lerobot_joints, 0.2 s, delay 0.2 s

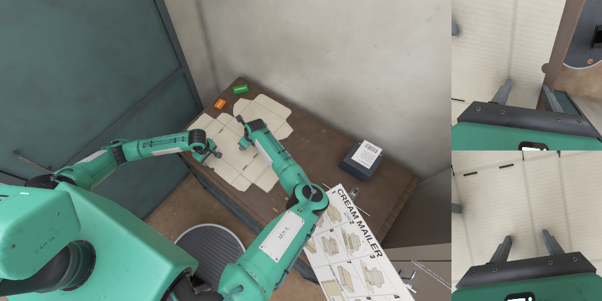R joints 65 14 -90 66 78 -59 -27, 657 19 39, 6 31 -95, 98 -19 0, 67. L joints 34 31 -58 104 43 -94 -45, 501 140 36, 4 -1 -100, -98 20 -5, 63. Torso joints 805. Base. Camera 223 -278 1004, 32 34 -88, 51 -85 -14
{"right_j1.pos": 64.7, "right_j2.pos": 13.9, "right_j3.pos": -89.7, "right_j4.pos": 66.5, "right_j5.pos": 77.7, "right_j6.pos": -58.7, "right_j7.pos": -27.1, "right_grip.pos": 61, "left_j1.pos": 34.1, "left_j2.pos": 31.0, "left_j3.pos": -58.2, "left_j4.pos": 103.6, "left_j5.pos": 43.1, "left_j6.pos": -94.0, "left_j7.pos": -45.5, "left_grip.pos": 57, "t1.pos": 805.5, "forward.pos": 0.0, "left.pos": 0.0, "turn_left.pos": 0.0}

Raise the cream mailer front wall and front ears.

{"right_j1.pos": 63.7, "right_j2.pos": 13.4, "right_j3.pos": -90.4, "right_j4.pos": 65.2, "right_j5.pos": 77.4, "right_j6.pos": -58.3, "right_j7.pos": -27.4, "right_grip.pos": 61, "left_j1.pos": 35.5, "left_j2.pos": 30.7, "left_j3.pos": -57.5, "left_j4.pos": 103.7, "left_j5.pos": 43.5, "left_j6.pos": -94.5, "left_j7.pos": -45.7, "left_grip.pos": 55, "t1.pos": 804.2, "forward.pos": 0.1, "left.pos": 0.0, "turn_left.pos": 0.0}
